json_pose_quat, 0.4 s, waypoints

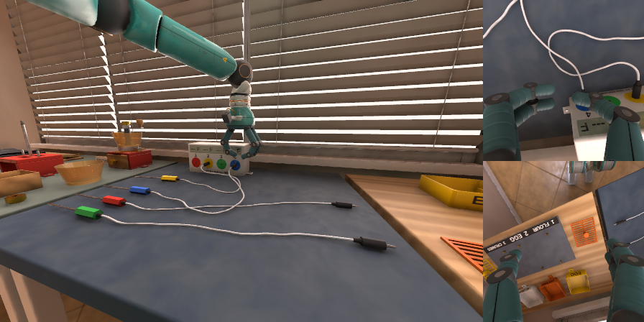R 444 -222 259, 0 0 -100, 0 100 0, 126, tips 0 -75 146, 12 74 147, -12 74 147. L 558 348 78, 0 0 -100, -11 99 0, 23, tips 0 20 130, 12 -20 131, -12 -19 131. Base. Head 37 12. Camera 171 56 170, 79 58 -21, 60 -80 0
{"right": {"position": [0.444, -0.222, 0.259], "rotation": [0.000, -0.001, -1.000, 0.000], "gripper": 0.126, "thumb": [0.000, -0.075, 0.146], "index": [0.012, 0.074, 0.147], "middle": [-0.012, 0.074, 0.147]}, "left": {"position": [0.558, 0.348, 0.078], "rotation": [0.002, 0.054, -0.999, 0.000], "gripper": 0.023, "thumb": [0.000, 0.020, 0.130], "index": [0.012, -0.020, 0.131], "middle": [-0.012, -0.019, 0.131]}, "base": [0.000, 0.000, 0.000], "head": [0.638, 0.207]}

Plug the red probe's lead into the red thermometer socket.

{"left": {"position": [0.556, 0.258, 0.079], "rotation": [0.004, -0.171, -0.985, 0.001], "index": [0.012, -0.020, 0.130], "middle": [-0.012, -0.020, 0.131]}}
